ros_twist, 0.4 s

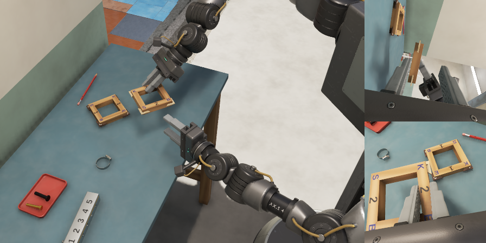R 521 -505 119, 75 4 -66, 5 -100 -1, 16. L 524 -318 125, 36 -93 -1, 0 -1 100, 46. Camera 814 457 1014, -27 -63 -73, -92 39 1

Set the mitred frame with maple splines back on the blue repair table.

right_twist: {linear: {x: -0.019, y: -0.029, z: -0.006}, angular: {x: 0.00, y: 0.00, z: -0.14}}
right_gripper: {position: 0.000}
left_twist: {linear: {x: 0.000, y: 0.000, z: 0.000}, angular: {x: 0.00, y: 0.00, z: 0.00}}
left_gripper: {position: 0.046}
